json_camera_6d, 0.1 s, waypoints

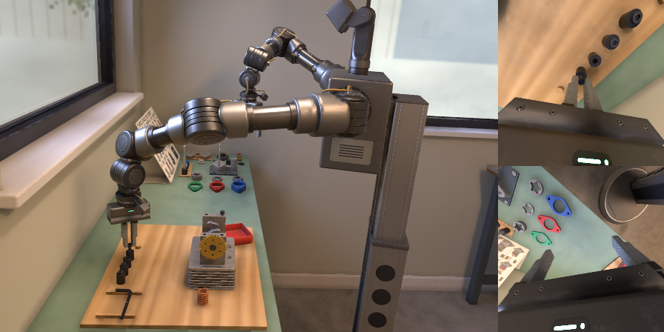R -10 -139 1726, -6 95 30, 81 22 -54, 110. L -345 219 1248, -6 95 30, -87 10 -49, 12. Base. Camera 1533, 6 -95 -30
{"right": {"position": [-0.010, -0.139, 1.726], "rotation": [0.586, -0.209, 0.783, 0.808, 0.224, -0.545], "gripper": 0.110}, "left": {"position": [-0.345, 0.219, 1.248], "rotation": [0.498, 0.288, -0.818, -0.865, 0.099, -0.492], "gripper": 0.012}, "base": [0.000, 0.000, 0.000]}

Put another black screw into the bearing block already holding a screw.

{"right": {"position": [-0.010, -0.139, 1.726], "rotation": [0.587, -0.207, 0.783, 0.808, 0.222, -0.546], "gripper": 0.110}, "left": {"position": [-0.324, 0.175, 1.236], "rotation": [0.574, 0.284, -0.768, -0.817, 0.127, -0.563], "gripper": 0.000}, "base": [0.000, 0.000, 0.000]}
